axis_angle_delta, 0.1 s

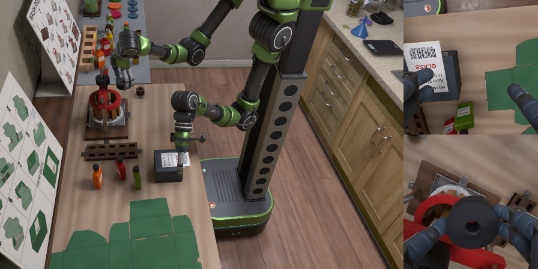R 612 27 238, 0 0 -100, -52 86 0, 50, tips 0 -33 145, 12 33 146, -12 34 146. L 406 435 176, 0 0 -100, 18 98 0, 90, tips 0 54 146, 12 -53 147, -12 -52 146. Base. Camera 555 1306 1170, -17 -70 -69, -98 16 9

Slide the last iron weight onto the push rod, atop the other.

right position: 2.7 -1.0 6.4; rotation: -0.01 0.01 1.00 6.5; gripper: 3.5; thumb: 0.0 2.0 -0.6; index: 0.0 -1.8 -0.4; middle: 0.0 -1.9 -0.4
left position: 0.0 0.0 0.0; gripper: 9.0; thumb: 0.0 0.0 0.0; index: 0.0 0.0 0.0; middle: 0.0 -0.1 0.0
base: 0.0 0.0 0.0
